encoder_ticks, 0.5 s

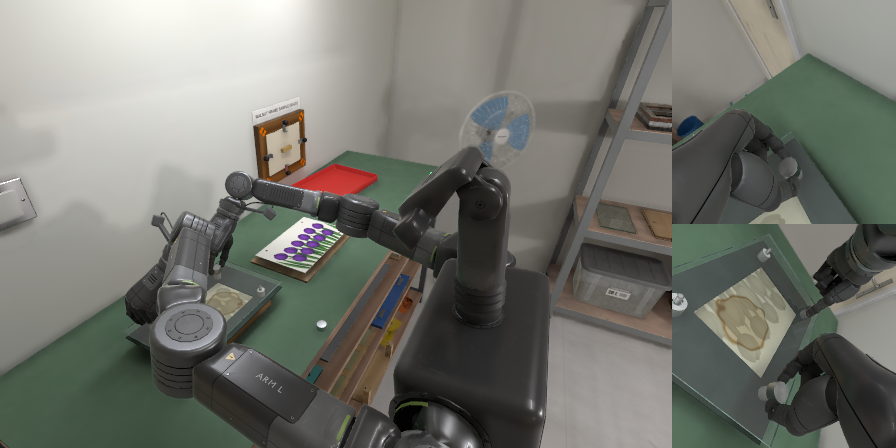R joints 98 17 -72 41 108 -78 -77, 678 -95 77, 24 2 -97, -9 100 0, 11, tips 18 28 124, 16 65 126, 6 45 63, -10 42 56, -22 42 51. L joints 107 4 -96 52 62 -104 128, 675 105 78, 23 -4 -97, -17 -99 0, 11, tips 14 -29 124, 15 -66 125, 6 -45 62, -10 -43 56, -22 -42 51. Torso joints 196. Base. Camera 45 434 652, 41 -77 -50, -88 -47 1
3166,2240,1232,2520,3272,1156,1176,11,18,28,124,16,65,126,6,45,63,-10,42,56,-22,42,51,3265,2090,959,2638,2758,867,3501,11,14,-29,124,15,-66,125,6,-45,62,-10,-43,56,-22,-42,51,196,0,0,2048

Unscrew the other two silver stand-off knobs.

3188,2323,1139,2731,3169,1326,1583,19,16,24,124,16,71,125,6,44,69,-10,41,60,-22,41,53,3286,2200,948,2810,2758,998,3310,18,15,-24,124,15,-70,125,6,-45,63,-11,-43,56,-22,-42,51,195,0,0,2048
